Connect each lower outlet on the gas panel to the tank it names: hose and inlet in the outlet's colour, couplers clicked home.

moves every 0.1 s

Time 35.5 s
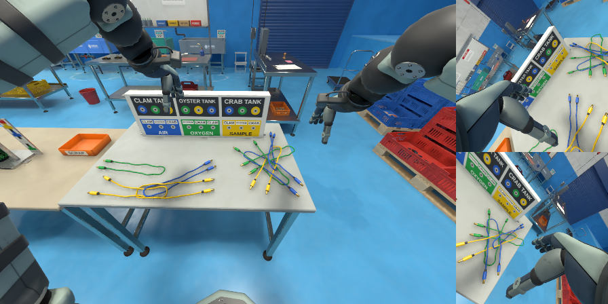C542 R564557341500600500510500599081t513490603i518589604m503590605r489590602e589517257 L461543351500600500490500401081t513510603i518411604m503411605r489410602e428511270 E507541

R500499499 L500499499
Lm500501500
Li498500500m500516499r500509501
Li497500500m500537488r500536496
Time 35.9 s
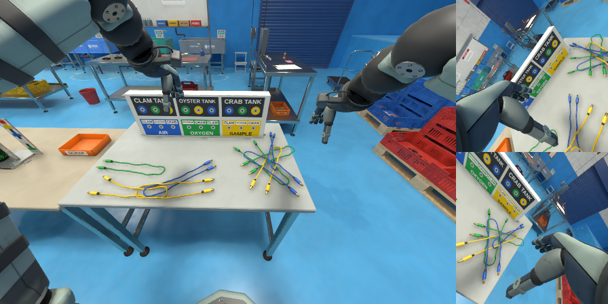C542 R564557341500600500510500599081t513490603i518589604m503590605r489590602e589517257 L461543351500600499490499401081t513510603i517411604m503421605r489416603e428511270 E507541

L499500498i496500500m501547468r502554473
Li497500500m502535463r502544457
Lr502520462
hold
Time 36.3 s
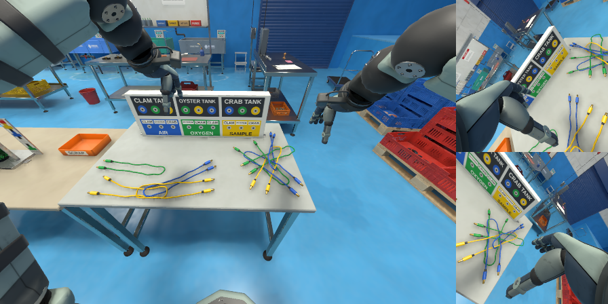C542 R564557341500600500510500599081t513490603i518589604m503590605r489590602e589517257 L461543351500600499490499401061t513510603i513411604m505463568r491467561e428511270 E507541

Lm500501494r500501494
Lm500500496r500499496
L501502500t500497501i500503501
L502505501501501501500t500493501i500507501
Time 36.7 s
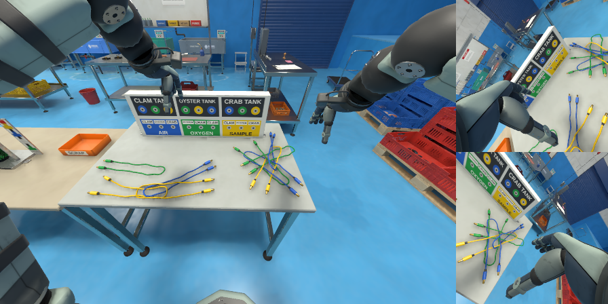C542 R564557341500600500510500599081t513490603i518589604m503590605r489590602e589517258 L462544351500600500490500401059t513509604i513413604m505464563r491466556e428511270 E507541

L504513505501503503500t500490501i500510501
L507521509501505505500t500489500i500510500
L511532513501506507500t500489500i500510500
R500500499 L514540516503508509500t500489500i500510500
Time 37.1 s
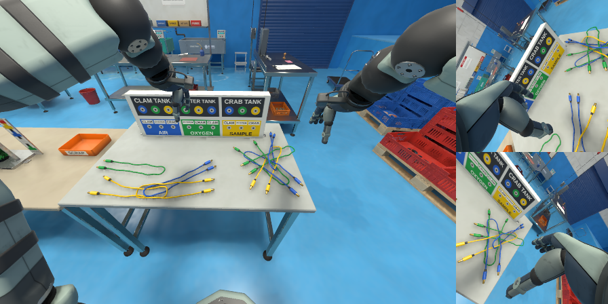C542 R564557341500600500510500599081t513490603i518589604m503590605r489590602e589517258 L465554356491600501482500402038t513496604i513426605m505464563r491466556e428514274 E507541

L515546518503509510500t500489500i500511500
L515547519504509510500t500489500i500511500
L516548520504509510500t500490500i500511500
L516548519504510510500t500492500i500509500
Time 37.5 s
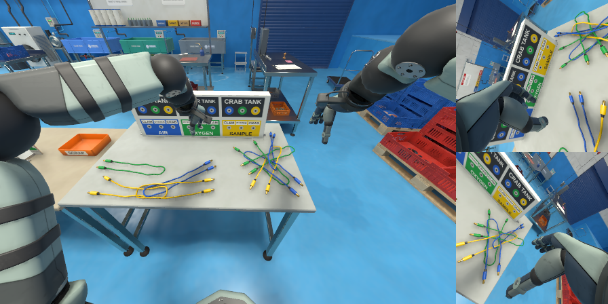C542 R564557341500600500510500599081t513490603i518589604m503590605r489590602e589517257 L471575365477597509469501405019t513483605i513440605m505464563r491466556e432518282 E507541

L516549519505510510500t500493500i499504500e514520526
L516549519506510509500t500497500i499503500
L516548520506510509500t500501500i500501500
L516548519506509509500t501490497i502512497m500500498r500500498
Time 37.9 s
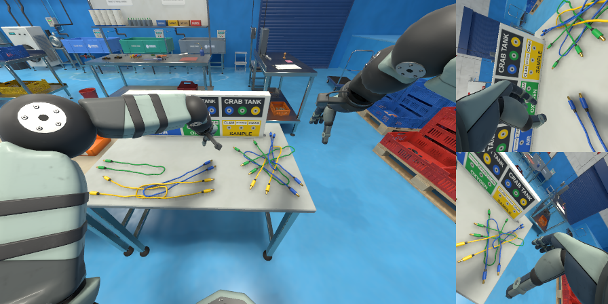C542 R564557341500600500510500599081t513490603i518589604m503590605r489590602e589517257 L478596374465592520455502411013t513479605i513444605m505464563r491466556e438527293 E507541

L515547519506509509500t500498500i500501500m500500499r500501500
L514546518506509508500t500493499i500506499r500500499
L512539516506508507500t501486496i502512496m500500498r500500498
L510532512505507506500t499502501i499497501m500500501r500500501
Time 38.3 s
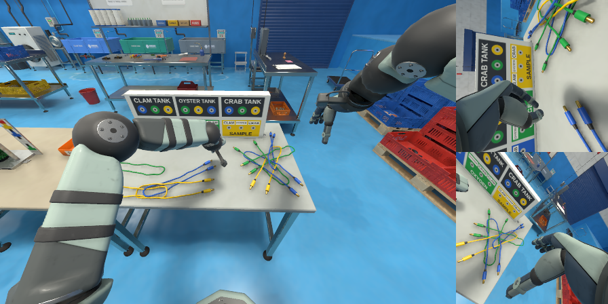C542 R564557341500600500510500599081t513490603i518589604m503590605r489590602e589517257 L483614382458585532444503417000t514467602i515455603m505464561r491466554e447537301 E507541

L506521508503505504500r500500501
L503513504502503502500
L502505501
Lt500502500
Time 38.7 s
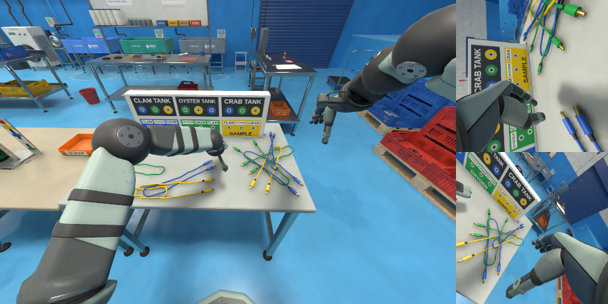C542 R564557341500600500510500599081t513490603i518589604m503590605r489590602e589517257 L485619384456583535441503419009t512476605i513445606m505464563r491466555e451541303 E507541

hold
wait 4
L498499498
hold
hold
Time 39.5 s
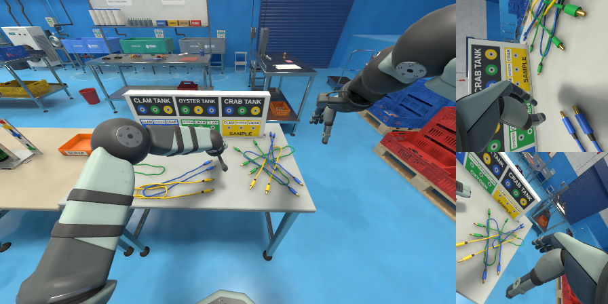C542 R564557341500600500510500599081t513490603i518589604m503590605r489590602e589517257 L484619383457583535441503419010t512477605i513445606m505464563r491466555e450541303 E507541

L499499499
hold
B501500499
B508502491
B520504478
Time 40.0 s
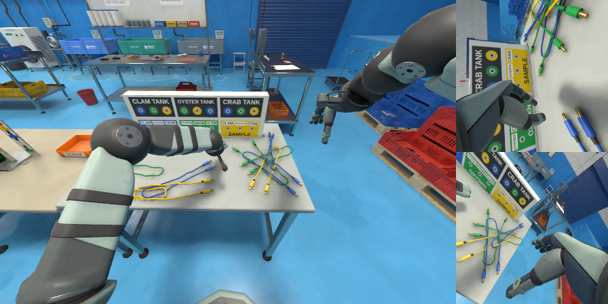C541 R564556341500600501510499599081t513490603i518589604m503590605r489590602e589517258 L484619384457583535441504419010t512477605i513445606m505464563r491466555e450541303 E507541

B532506465
B540507458
B542507457
B537506461
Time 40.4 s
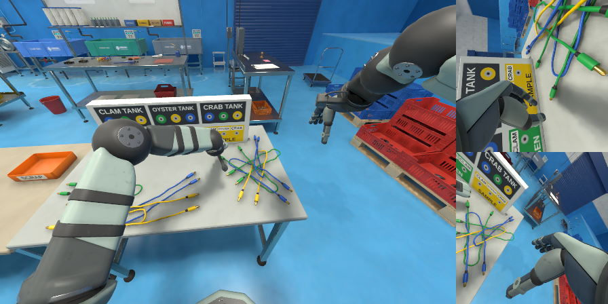C542 R564558341500600500510500599081t513490603i518589604m503590605r489590602e589517256 L484620383457583535441503419010t512477605i513445606m505464563r491466555e450542299 E507541

B526505471
B513503485
hold
hold
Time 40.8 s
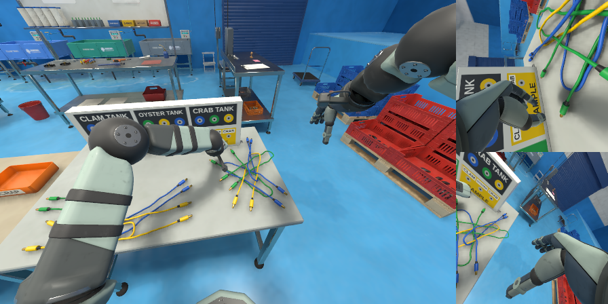C542 R564556340500600501510499599081t513490603i518589604m503590605r489590602e590517256 L484619383456583535441503419010t512477605i513445606m505464563r491466555e450541303 E507541

hold
hold
hold
hold
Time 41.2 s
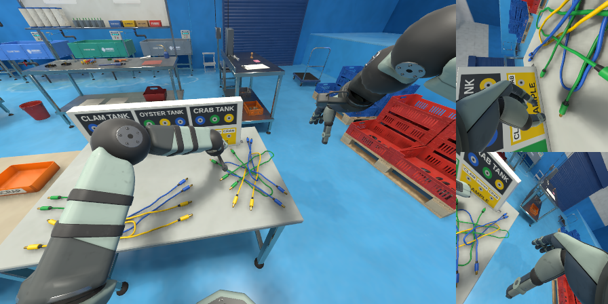C542 R564557341500600500510500599081t513490603i518589604m503590605r489590602e589517257 L484620383457583535441503419010t512477605i513445606m505464563r491466555e450541303 E507541

hold
hold
hold
hold
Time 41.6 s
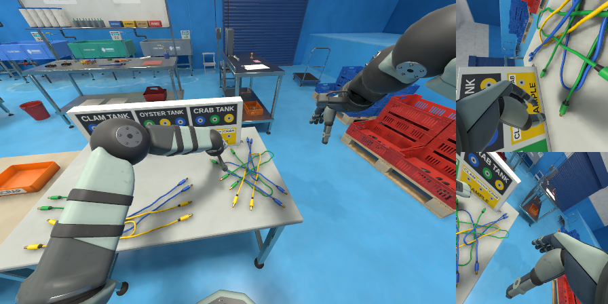C542 R564557341500600500510500599081t513490603i518589604m503590605r489590602e589517257 L484619384457583535441503419010t512477605i513445606m505464563r491466555e450541303 E507541

hold
hold
L500501499
L500502500
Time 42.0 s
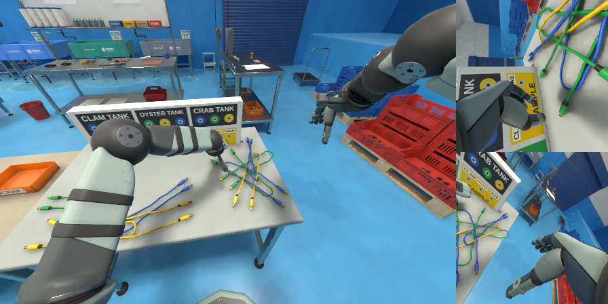C542 R564557341500600500510500599081t513490603i518589604m503590605r489590602e589517257 L484620384457583535441503419010t512477605i513445606m505464563r491466555e450541303 E507541

L500506500
L500509500
L500510500
L499510500
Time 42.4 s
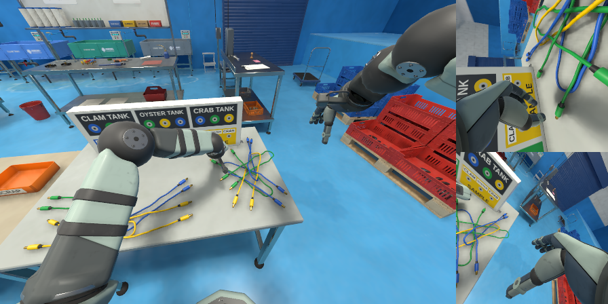C542 R564557341500600500510500599081t513490603i518589604m503590605r489590602e589517257 L485624384456583535441503419010t512477605i513445606m505464563r491466555e451543304 E507541

L499508499
L500505499
L500502499
hold
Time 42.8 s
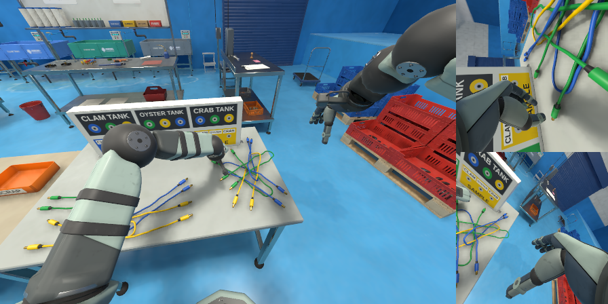C542 R564557341500600500510500599081t513490603i518589604m503590605r489590602e589517257 L485626384456583535441503419010t512477605i513445606m505464563r491466555e452545305 E507541

hold
L499503498
L499507498500500499500
L499513497
L499517497499499499500
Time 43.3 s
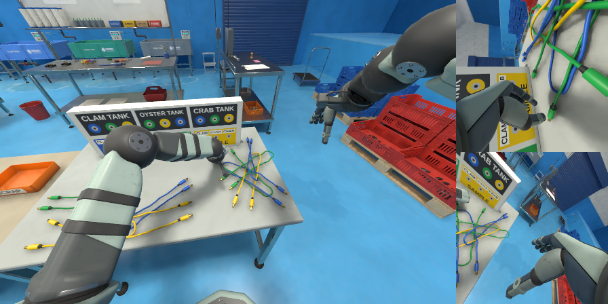C542 R564557341500600500510500599081t513490603i518589604m503590605r489590602e589517257 L485629384457583535441504419010t512477605i513445606m505464563r491466555e451547306 E507541

L500517497
L500515498
L500510498500500499500
L499505499
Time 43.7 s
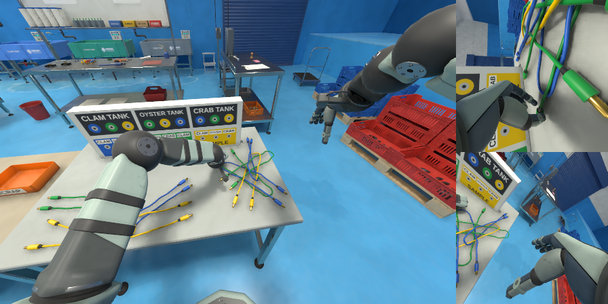C542 R564557341500600500510500599081t513490603i518589604m503590605r489590602e589517257 L485636383458584534442503419010t512477605i513445606m505464563r491466555e452550307 E507541

L499502499
hold
hold
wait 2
L499500499
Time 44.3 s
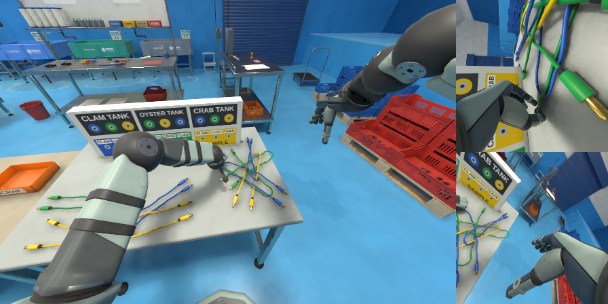C542 R564557341500600500510500599081t513490603i518589604m503590605r489590602e589517257 L485636383458584534442504419010t512477605i513445606m505464563r491466555e452551307 E507541

L499502499
L499503499
L500502499
L500502499
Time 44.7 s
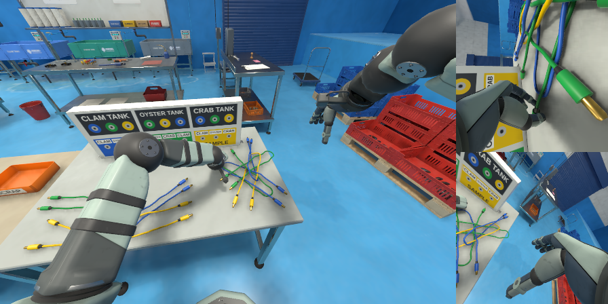C542 R564557341500600500510500599081t513490603i518589604m503590605r489590602e589517257 L485637383458584534442504419010t512477605i513445606m505464563r491466555e452552307 E507541

L500503499
L499499499t501500500
hold
Lt502500500
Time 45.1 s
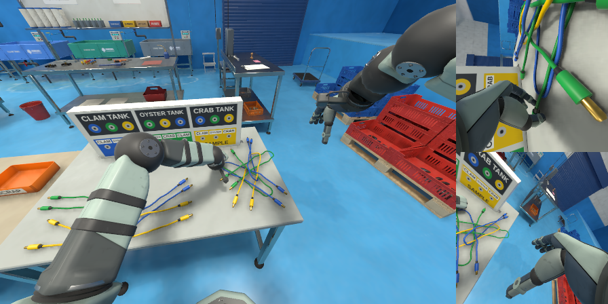C542 R564557341500600500510500599081t513490603i518589604m503590605r489590602e589517257 L485638383458584534442504419010t512477605i513445606m505464563r491466555e453552307 E507541

Lt501500500
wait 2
Lt501498500i500502500
Lt501495500i501506500
Li501506500
